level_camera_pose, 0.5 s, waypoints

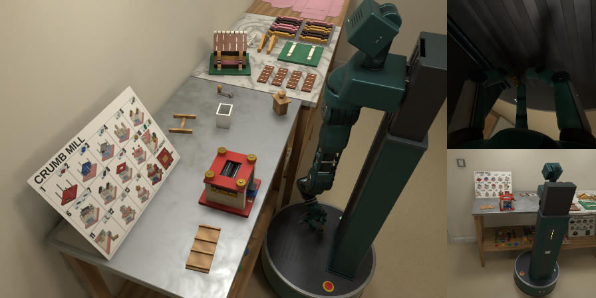R 469 1425 937, 34 93 -14, -10 19 98, 28, tips 0 -25 152, 16 9 150, -21 12 152. Base. Camera 1700, 0 69 72, 100 0 0
R617856484534593486490519598028t500500500i500500500m500500500 B500500500

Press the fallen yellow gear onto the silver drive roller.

R617857484534593486490519598014t500505498m508499497
